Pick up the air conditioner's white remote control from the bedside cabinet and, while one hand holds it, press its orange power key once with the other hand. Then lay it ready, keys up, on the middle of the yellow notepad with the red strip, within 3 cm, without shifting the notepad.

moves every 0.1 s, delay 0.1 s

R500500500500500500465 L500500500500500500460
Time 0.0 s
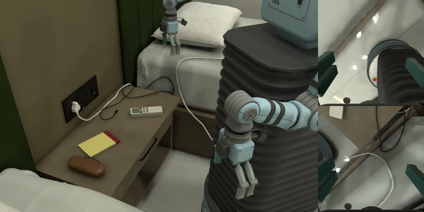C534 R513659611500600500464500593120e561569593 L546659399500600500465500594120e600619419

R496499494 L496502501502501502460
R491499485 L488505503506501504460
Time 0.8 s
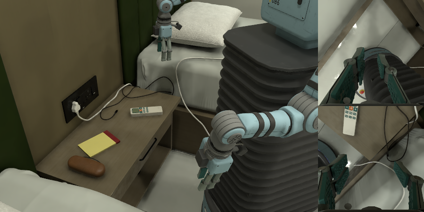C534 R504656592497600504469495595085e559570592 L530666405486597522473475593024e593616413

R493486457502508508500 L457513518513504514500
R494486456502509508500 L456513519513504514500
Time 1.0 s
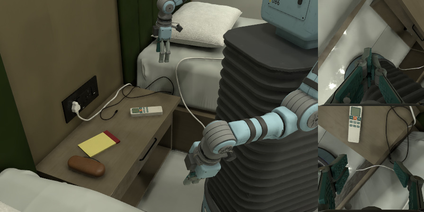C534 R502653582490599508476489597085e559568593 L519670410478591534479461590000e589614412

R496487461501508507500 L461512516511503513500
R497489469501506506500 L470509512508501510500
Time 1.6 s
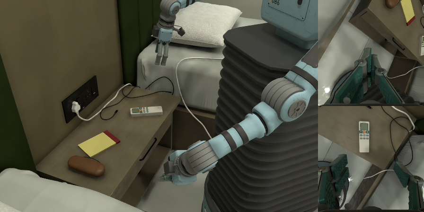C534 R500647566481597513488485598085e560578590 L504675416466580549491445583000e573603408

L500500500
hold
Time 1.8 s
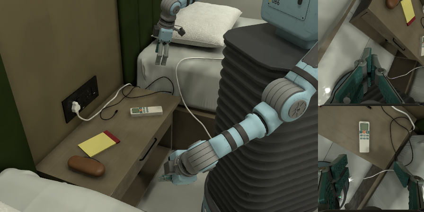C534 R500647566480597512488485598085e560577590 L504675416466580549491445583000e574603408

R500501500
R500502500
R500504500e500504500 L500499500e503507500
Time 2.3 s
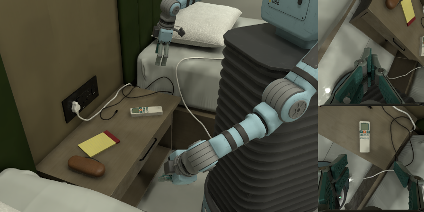C534 R500648566481597512488485598085e560578590 L504675416466580549491445583000e574604408

R500509500e500509500 Le505515501
R500511500e500512500 L500500500501500500500e505516501
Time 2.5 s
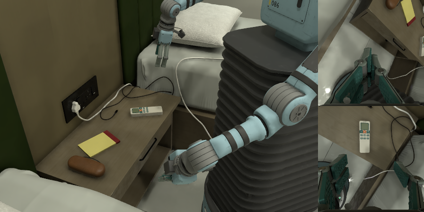C534 R500650566481597512488485598085e560579590 L504675416466580549491446583000e576607409

R501514500e500514500 Le505519501
R500515500e500515500 L500499500e505520501
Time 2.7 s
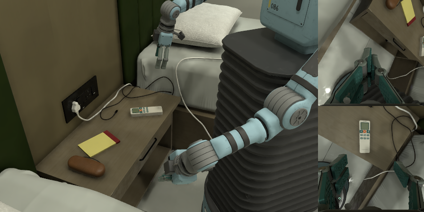C534 R500651566481597512488485598085e560582590 L504675416466580549491446583000e577611409

R500516500e500516500 Le504521501
R500518500e500519500 Le503522501
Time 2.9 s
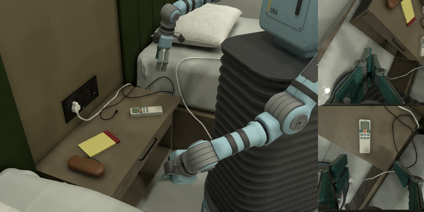C534 R500655566481597512488485598085e560585590 L504675416465580549491445583000e578615409

R500519500e500519500 Le502522500
R500521500e500521500 Le501522500
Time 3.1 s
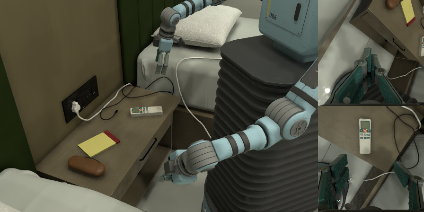C534 R500659566481597512488485598085e560589590 L504675416465580549491445583000e579619410

R500522500e500522500 Le501522500
R500522500e500524499 Le500522499
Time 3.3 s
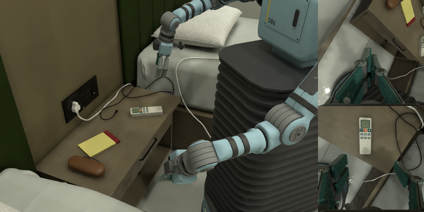C534 R500663566481597512488485598085e560593590 L504675416465580549491445583000e579624410

R500522500e501524499 Le499521499
R500523499e501525499 Le498519499
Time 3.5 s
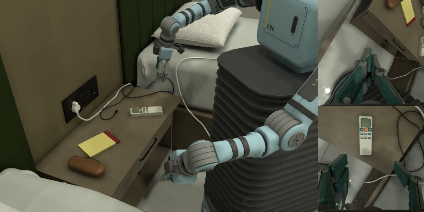C534 R500667566481597512488485598085e560598590 L504675416465580549491445583000e580629410

R500524499e501525499 Le497519499
R500524500e501525499 Le497520498
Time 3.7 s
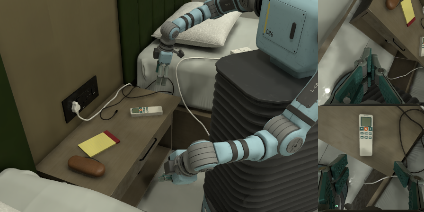C534 R500673566481597512488485598085e561603590 L504675416465580549491445583000e580633410

R500524500e501525499 Le496519498
R500522500e501523500 Le496518498
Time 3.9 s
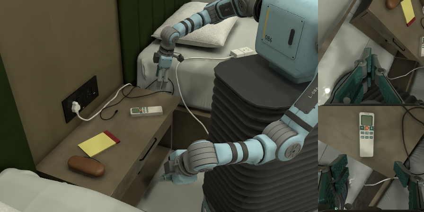C534 R500678566481597512488485598085e561609590 L504675416465580549491445583000e579637409

R501521500e500521500 Le495517498
R501519500e500519501 Le495516498
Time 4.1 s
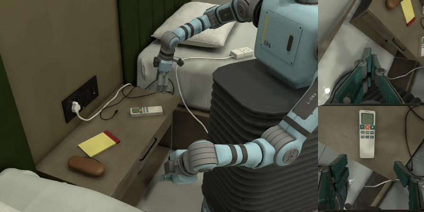C534 R500683566481597512488485598085e561614589 L504675416465580549491445583000e579641409

R500519500e500519501 Le495516498
R500519500e499519501 Le494516498
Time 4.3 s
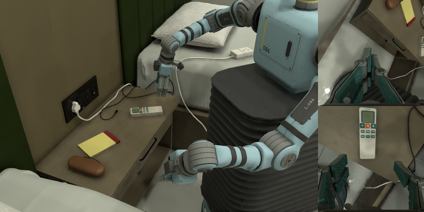C534 R500687566481597512488485598085e561618589 L504675416465580549491445583000e578645409

R500519500e499519501 Le494516497
R500517500e499517502 L499500500e493515497
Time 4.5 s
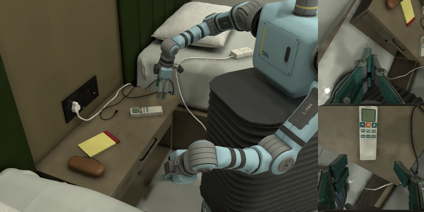C534 R500691566481597512488485598085e561622590 L504675416465580549491445583000e577648408

R500516500e498515502 Le493515497
R500514500e498513502 Le494513498
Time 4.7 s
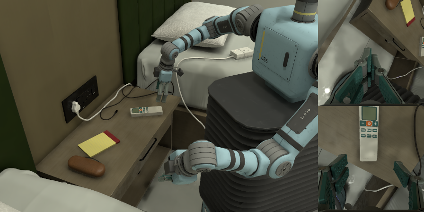C534 R500695566481597512488485598085e561625590 L504675416465580549491445583000e576651408

R500513500e499512501 Le495510498
R500511500e500512500 Le497508499
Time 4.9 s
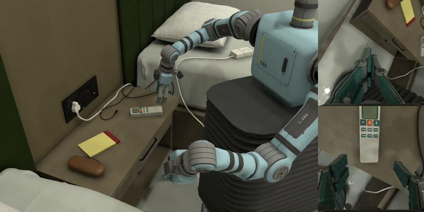C534 R500698566481597512488485598085e560628590 L504675416465580549491445583000e574654407

R500509500e500510500 L500501500e497506499
R501507500e500508500 Le498505499
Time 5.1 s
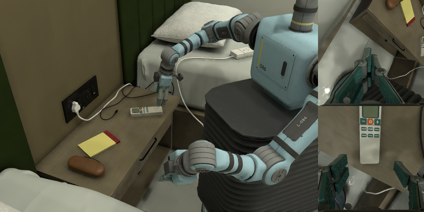C534 R500701566481597512488485598085e560630590 L504675416465580549491445583000e573656407

R501505500e500506501
R500503500
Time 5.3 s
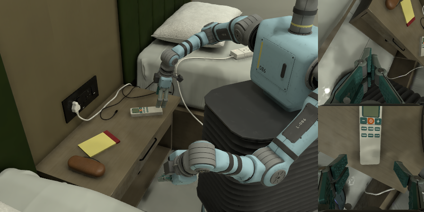C534 R500702566481597512488485598085e560632590 L504675416466580549491445583000e573657407

hold
hold
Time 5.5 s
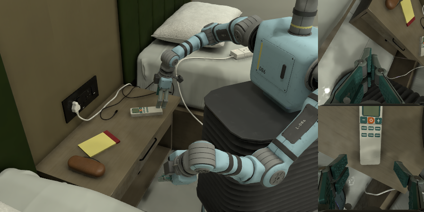C534 R500703566481597512488485598085e560632590 L504675416466580549491445583000e573657407

hold
R499511502498500506500
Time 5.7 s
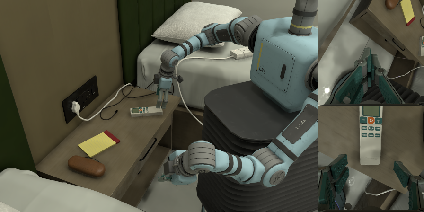C534 R500703566481597512488485598085e560633590 L504675416466580549491445583000e573657407

R497521503496500512500
R495525502496500512500
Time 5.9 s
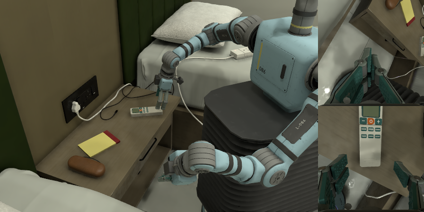C534 R500704566478597511488486598085e561632591 L504675416466580549491445583000e573657407

R494523501497499509500
R494518501498499505500
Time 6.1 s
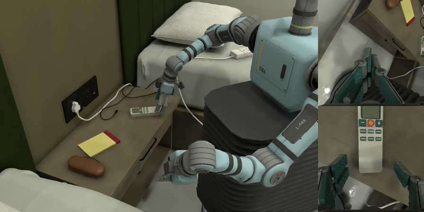C534 R498711567468595508490488599085e564634591 L504675416466580549491445583000e573657406

R496513501
R498506500
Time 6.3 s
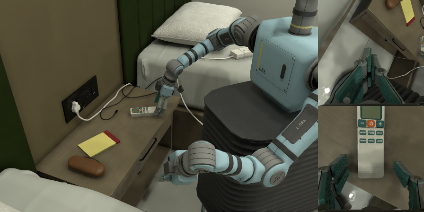C534 R497715567466594506489489599085e567639589 L504675416466580549491445583000e573657406

hold
R500500500
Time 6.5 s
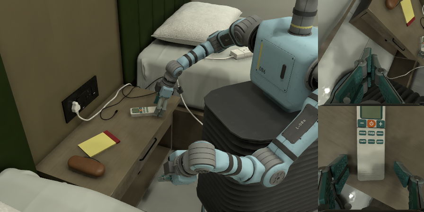C534 R497716567466594506489489599085e567641588 L504675416466580549491445583000e573657407

R500500500500500500460
R500500500500500500460
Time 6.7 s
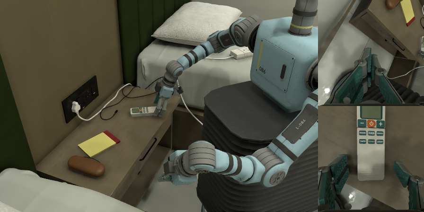C534 R497716567465594507489489599085e567641588 L504675416466580549491445583000e573657407

R500500500500500500460
R500500500500500500460
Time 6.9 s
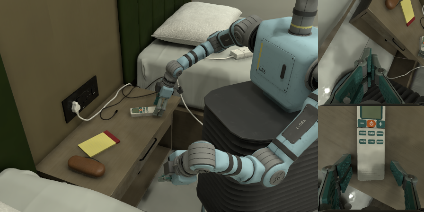C534 R497716567465594507489489599064e567641588 L504675416466580549491445583000e573657407

R500500500500500500460
R500501500500500501490
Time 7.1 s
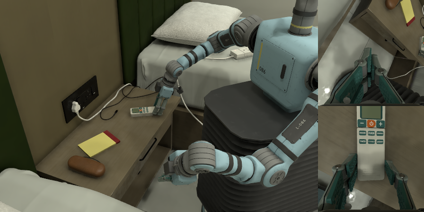C534 R497715567466594506489489599052e567641588 L504675416466580549491445583000e573657407

R500501500500500500490
R500501500500500500490
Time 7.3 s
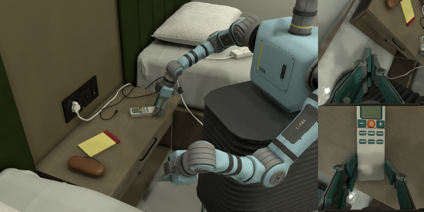C534 R497715567465593506489489599052e567641588 L504675416466580549491445583000e573657407

hold
hold
hold
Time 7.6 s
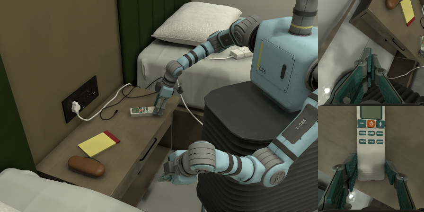C534 R497715567465594506489489599052e567641588 L504675416466580549491445583000e573657407

hold
R500493499 L498499504498504502500
R500484498 L496498507497508505500
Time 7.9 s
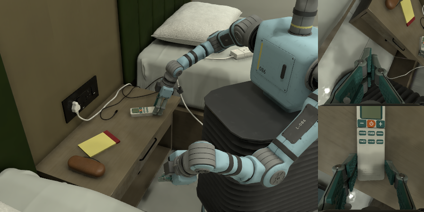C534 R497715567465594506489489599052e567641588 L504675416466580549491445583000e573657407

R499475493500496499500 L494496510496513507500
R497471486499491498500 L493495512495515508500
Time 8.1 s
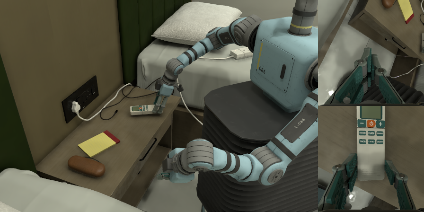C534 R497711566465593506489489599052e566637590 L503675418466580550500447585000e572657408

R495470476498487497500 L493495513494516509500
R494474468497485496500 L493496513494516509500
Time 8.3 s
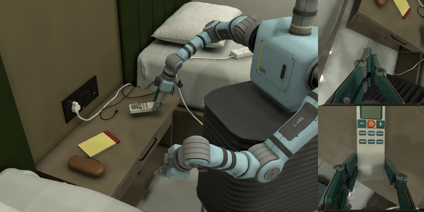C534 R496707564466594504484489598052e563630592 L501674420467580550510450586000e570656409

R493478461496484497500 L493495514495517510500
R492483457496484498500 L493495513495517509500
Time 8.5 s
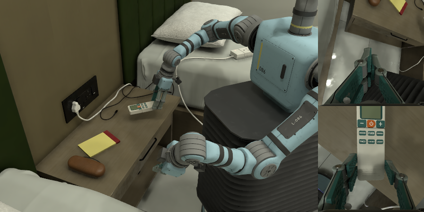C534 R495700556469595498470492595052e560629592 L499673423468580551526456586000e569655411

R492487454496484498500 L493496513495516509500
R492490453496483499500 L493496513495516509500
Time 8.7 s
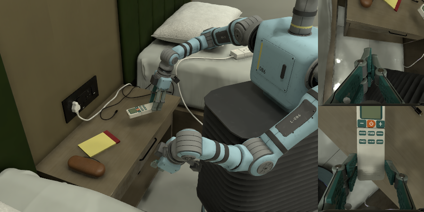C534 R493697547472596492460495591052e559637588 L498672426469580552539461583000e567654413

R492493451496483500500 L492495514495517510500
R493494451496484500500 L492495513495516510500
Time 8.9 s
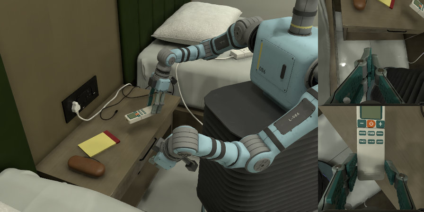C534 R492695540474596488451498587052e557647581 L497671428470579553549465580000e565652415

R494495451495484500500 L493496513496516510500
R494495451495484501500 L493496513495517510500
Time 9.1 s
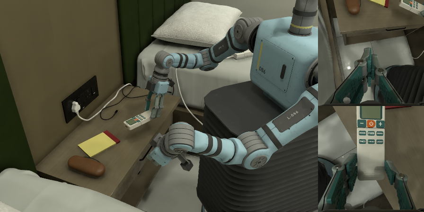C534 R491694530476596483442500581052e554655571 L495670431471579553560472575000e564651417

R495495452494484502500 L493496513495516510500
R496495453494485502500 L493496513496516510500
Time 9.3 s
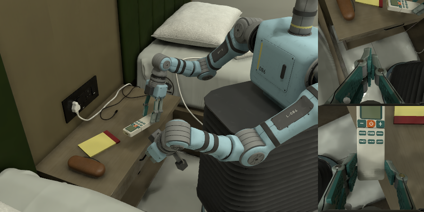C534 R490693520478595477432502574052e550661561 L494670434472579554571479567000e562649418

R496494453494485502500 L493496514496516510500
R497494453494485503500 L492497514496516510500
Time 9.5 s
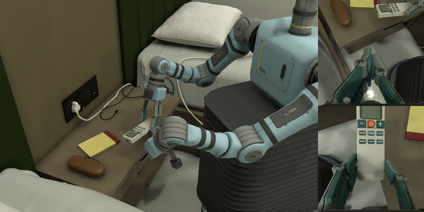C534 R488692507481593469423505563052e548664552 L492669438473579555582488557000e561648420

R498494454494485504500 L492497513496516510500
R498494454494485504500 L492497513496516511500
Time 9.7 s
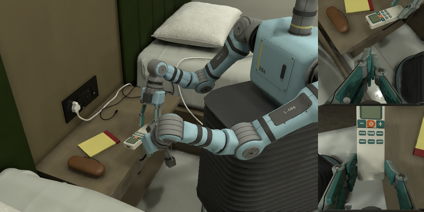C534 R488691498483592464416506554052e546666543 L490668441474578556588496547000e559646421

R498492455493485504500 L492498513496515511500
R499491454493485504500 L493500514496516510500
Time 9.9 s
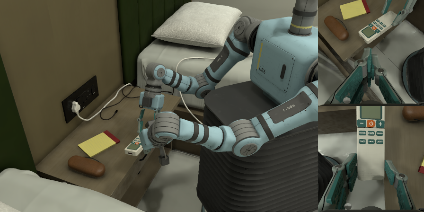C534 R487690488485590459410505544052e545667534 L488668443474578557593504536000e558644423

R500490455493486505500 L493503513496516510500
R501490456493487506500 L493505511496516511500
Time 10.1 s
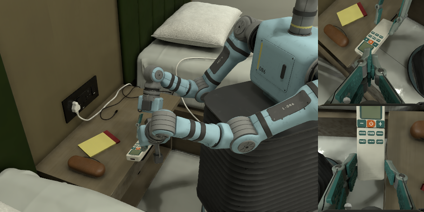C534 R487688478488587453406505533052e543667527 L487668446476578558596512524000e557643424

R502491464493489505500 L496507506497512509500
R501492473494492504500 L498507502498509507500
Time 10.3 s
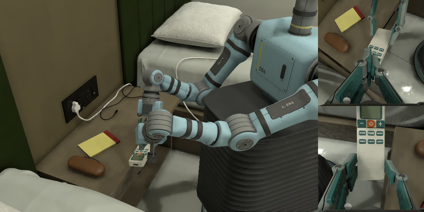C534 R487687472489586449404503526052e543666520 L485669448477578558597518516000e556641425

R501495486496496502500 L499504499499505504500
R501498495 L500502499
